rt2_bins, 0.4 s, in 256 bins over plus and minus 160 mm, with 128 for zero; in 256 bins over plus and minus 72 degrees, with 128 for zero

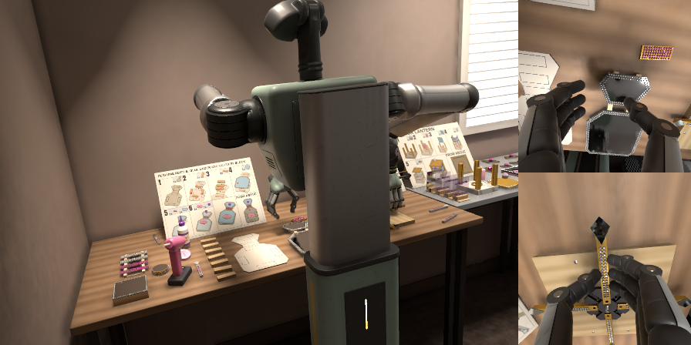R 341 -458 42, 0 -1 -100, -100 0 0, 8, tips 0 -14 144, 23 12 145, 0 12 146, -23 12 146. L 414 -21 89, 0 0 -100, 6 -100 0, 57, tips 0 38 145, 23 -37 147, 0 -36 147, -23 -37 147. Base. Camera -872 442 605, 93 -27 -25, -31 -95 -10

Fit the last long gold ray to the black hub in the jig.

0 128 128 123 128 128 128 255 128 128 128 128 128 128 128 128 128 128 128 128 128 128 128 128 128 128 139 128 128 128 128 128 128 128 128 128 128 128 128 128 128 128
